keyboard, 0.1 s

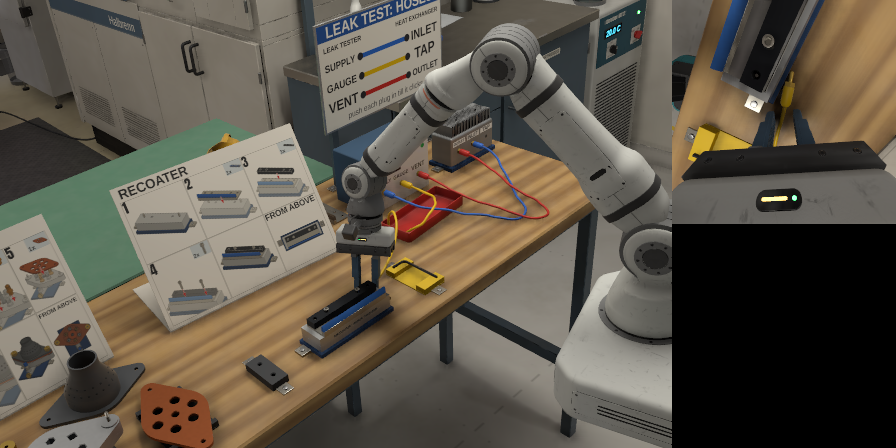R -23 904 1237, -6 98 -21, -96 0 27, 26. Base. Camera 920, -5 52 85, 100 9 0

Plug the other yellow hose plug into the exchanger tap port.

> a3 w2 e1
